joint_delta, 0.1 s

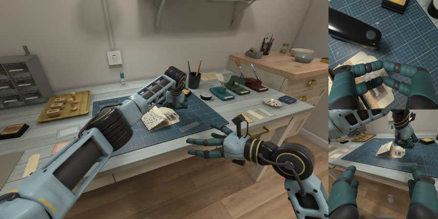R joints 34 12 -28 111 -119 67 -106, 510 61 89, 34 87 -34, 91 -40 -10, 112, tips 19 -66 131, 19 66 131, -19 66 131, -19 -66 131. L joints 84 15 -59 37 -133 78 -56, 739 243 36, 46 13 -88, 27 -96 0, 0, tips 19 6 108, 19 -7 109, -19 -8 109, -19 9 109. Torso joints 455. Camera 136 37 426, 77 34 -54, 41 -91 0

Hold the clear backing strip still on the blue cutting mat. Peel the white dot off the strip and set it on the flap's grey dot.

Rt500500500i500500500m500500500r500500500 L491513499539499514519500t500499499i500502498m500502499r500497498
